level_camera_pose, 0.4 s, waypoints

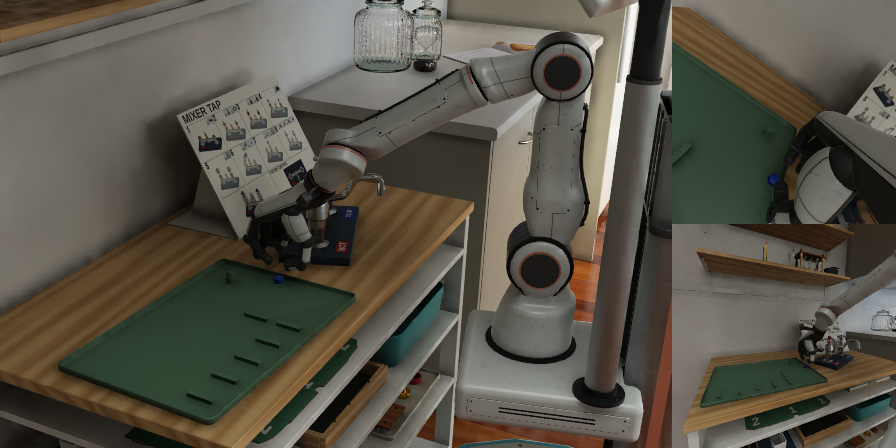R -102 822 1672, 0 100 0, -85 0 52, 14, tips 24 41 155, 24 92 156, 9 61 105, -14 57 93, -31 55 85. Base. Camera 857, 1 40 92, 100 -1 0
R475705668500600500415500552014t500500500i500500500m500500500r500500500l500500500 B500500500

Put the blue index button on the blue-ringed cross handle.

R475714668500600500415500552014t500499499 B500499500
